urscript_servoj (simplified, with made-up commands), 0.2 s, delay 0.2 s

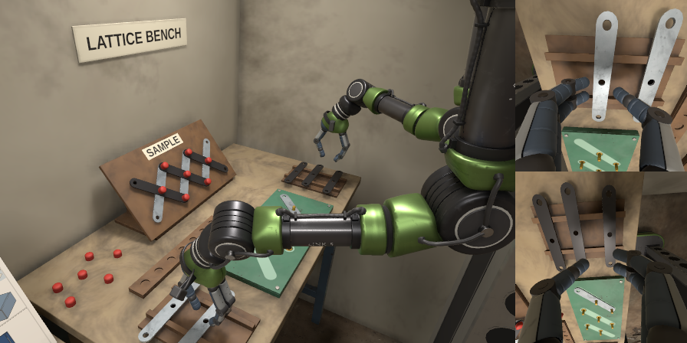R joints 34 -17 111 25 -62 139, 371 -370 119, -1 0 -100, -100 -2 1, 34, tips 0 -26 145, 12 25 146, -12 25 146. L joints 22 -14 96 21 -49 145, 404 319 43, -4 0 -100, 100 -7 -4, 34, tips 0 26 145, 12 -25 147, -12 -25 147. Torso joints 816. Base. Camera 119 702 613, 39 -79 -47, -88 -46 5
right: servoj([0.5963, -0.3035, 1.9432, 0.4298, -1.0885, 2.4293])
right: rq_move(186)
right: set_thumb([0.000, -0.026, 0.145])
right: set_index([0.012, 0.025, 0.146])
right: set_middle([-0.012, 0.025, 0.146])
left: servoj([0.3796, -0.2430, 1.6768, 0.3647, -0.8547, 2.5392])
left: rq_move(187)
left: set_thumb([0.000, 0.026, 0.145])
left: set_index([0.012, -0.025, 0.147])
left: set_middle([-0.012, -0.025, 0.147])
set_torso([0.816])
set_base([0.000, 0.000, 0.0000])

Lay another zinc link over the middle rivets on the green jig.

left: servoj([0.3793, -0.2297, 1.6083, 0.3689, -0.7980, 2.5371])
left: set_index([0.012, -0.024, 0.147])
left: set_middle([-0.012, -0.024, 0.147])
set_base([0.000, 0.000, -0.0003])
